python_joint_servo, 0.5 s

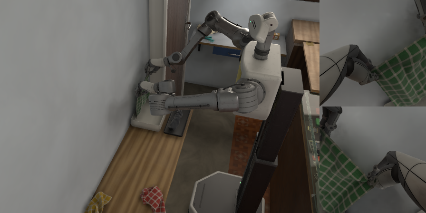R joints 67 69 -107 99 -34 -36 125, 706 -294 259, 50 0 -86, 82 31 48, 0, tips 18 46 135, 29 52 135, 7 52 137, -12 51 131. L joints 74 18 -104 88 2 -78 123, 697 -99 239, 50 -7 -86, -87 0 -50, 0, tips 17 -42 135, 25 -52 135, 7 -51 134, -11 -52 131. Torso joints 906. Base. Camera 178 1222 1371, 21 -72 -66, -96 -29 1
right.servo_j([1.163, 1.206, -1.863, 1.725, -0.588, -0.623, 2.187])
right.gripper.move(0.000)
right.move_thumb(0.018, 0.046, 0.135)
right.move_index(0.029, 0.052, 0.135)
right.move_middle(0.007, 0.052, 0.137)
right.move_ring(-0.012, 0.051, 0.131)
left.servo_j([1.285, 0.308, -1.820, 1.540, 0.036, -1.354, 2.147])
left.gripper.move(0.000)
left.move_thumb(0.017, -0.042, 0.135)
left.move_index(0.025, -0.052, 0.135)
left.move_middle(0.007, -0.051, 0.134)
left.move_ring(-0.011, -0.052, 0.131)
torso.move(0.906)
base.move(0.000, 0.000, 0.000)

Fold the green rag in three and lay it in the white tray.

right.servo_j([1.141, 1.191, -1.854, 1.711, -0.588, -0.639, 2.197])
right.move_thumb(0.021, 0.073, 0.123)
right.move_index(0.021, 0.038, 0.129)
right.move_middle(0.006, 0.043, 0.132)
left.servo_j([1.282, 0.309, -1.821, 1.540, 0.033, -1.355, 2.148])
left.move_thumb(0.021, -0.070, 0.123)
left.move_index(0.021, -0.038, 0.128)
left.move_middle(0.006, -0.043, 0.131)
left.move_ring(-0.012, -0.052, 0.131)
